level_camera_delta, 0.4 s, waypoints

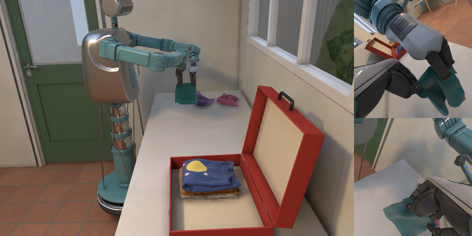R -6 517 1839, 0 100 -1, 1 1 100, 4, tips 15 38 123, 19 58 125, 4 58 124. L 79 516 1836, 0 100 0, 1 0 100, 3, tips 17 -38 123, 20 -58 125, 4 -56 124. Base. Camera 749, -2 38 92, 100 5 0

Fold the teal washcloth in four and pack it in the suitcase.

R500499499500500500496t503522491i501484494m501493497 L500500500500500500497t501477490i501515494m500506497 B499500500
